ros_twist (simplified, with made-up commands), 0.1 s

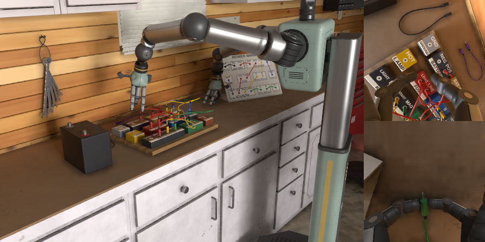R 641 -386 0, 1 11 -99, 8 99 12, 11, tips 0 -17 127, 23 100 131, 0 12 128, -23 100 131. L 710 338 201, 30 -2 -95, 63 -74 21, 24, tips 0 21 145, 23 -103 129, 0 -20 147, -23 -103 129. Base. Camera -264 1609 658, 47 -82 -33, -87 -49 -2

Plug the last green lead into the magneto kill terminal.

right_twist: {linear: {x: 0.000, y: 0.000, z: 0.000}, angular: {x: 0.00, y: 0.00, z: 0.00}}
right_gripper: {position: 0.001}
right_thumb: {thumb_x: 0.000, thumb_y: 0.000, thumb_z: 0.000}
right_index: {index_x: 0.000, index_y: -0.022, index_z: 0.021}
right_middle: {middle_x: 0.000, middle_y: 0.009, middle_z: 0.015}
right_ring: {ring_x: 0.000, ring_y: 0.000, ring_z: 0.000}
left_twist: {linear: {x: 0.004, y: 0.000, z: -0.002}, angular: {x: 0.00, y: 0.00, z: 0.00}}
left_gripper: {position: 0.024}
left_thumb: {thumb_x: 0.000, thumb_y: 0.000, thumb_z: 0.000}
left_index: {index_x: 0.000, index_y: 0.000, index_z: 0.000}
left_middle: {middle_x: 0.000, middle_y: 0.000, middle_z: 0.000}
left_ring: {ring_x: 0.000, ring_y: 0.000, ring_z: 0.000}
cmd_vel: {linear: {x: 0.000, y: 0.000}, angular: {z: 0.00}}
